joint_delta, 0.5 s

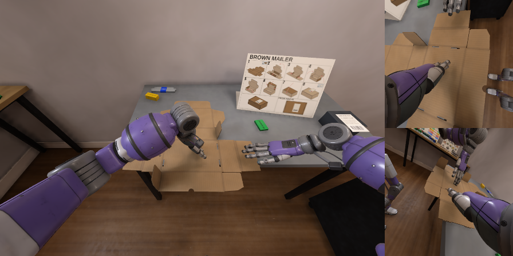R joints 37 66 -35 91 107 -62 -74, 396 -308 858, -2 7 -100, 28 96 6, 28, tips 55 104 74, 26 141 100, 5 153 102, -18 145 97. L joints 64 18 -61 97 47 -101 16, 394 32 874, -39 41 -82, -58 59 57, 30, tips 55 -104 75, 27 -144 96, 4 -154 100, -18 -145 97. Torso joints 483. Base. Head 0 49. Camera 135 1 1371, 66 0 -75, 0 -100 0

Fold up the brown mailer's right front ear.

R355533501490594535302501i501503496m500500500 L507484492464508486492498t500500500i500501501m499502502 B500500500
